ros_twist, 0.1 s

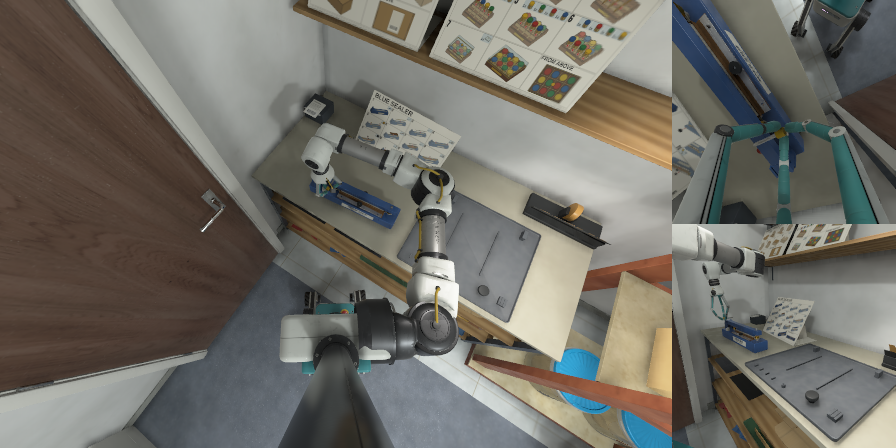R 564 19 154, 12 -8 -99, 5 100 -7, 9, tips 0 -12 199, 7 4 198, -11 6 199. Base. Camera 47 -8 1099, 36 -1 -93, -3 -100 0

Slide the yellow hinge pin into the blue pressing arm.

twist: {linear: {x: 0.058, y: 0.203, z: -0.074}, angular: {x: -0.09, y: -0.12, z: 0.04}}
gripper: {position: 0.000}
thumb: {thumb_x: 0.000, thumb_y: 0.000, thumb_z: 0.000}
index: {index_x: 0.000, index_y: 0.000, index_z: 0.000}
middle: {middle_x: 0.000, middle_y: 0.000, middle_z: 0.000}
cmd_vel: {linear: {x: 0.000, y: 0.000}, angular: {z: 0.00}}
